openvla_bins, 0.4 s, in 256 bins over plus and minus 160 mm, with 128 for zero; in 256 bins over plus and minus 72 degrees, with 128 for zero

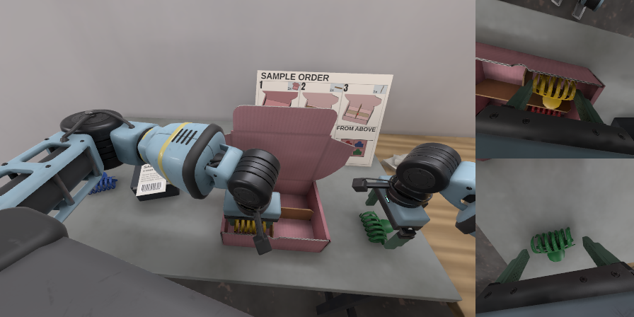R 363 162 488, 12 70 71, 8 -72 69, 105. L 30 156 473, 2 60 80, -100 -5 6, 75. Base. Head 19 46. Camera 1340, 0 -70 -72

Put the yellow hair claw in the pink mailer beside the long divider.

128 131 131 128 128 128 243 128 139 140 128 128 128 168 128 128 128 128 128
